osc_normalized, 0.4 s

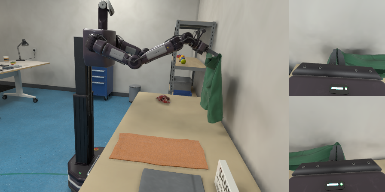R 868 -204 1328, 91 0 -41, 0 -100 0, 2. L 870 121 1327, 91 0 -41, 0 -100 0, 4. Base. Camera 589 -1527 1417, -11 95 -29, 99 14 6

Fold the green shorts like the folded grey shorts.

[0.031, 0.150, 0.003, 0.000, 0.000, 0.000, 1.00, 0.028, 0.147, 0.004, 0.000, 0.000, 0.000, 0.89, -0.034, -0.160, 0.000]
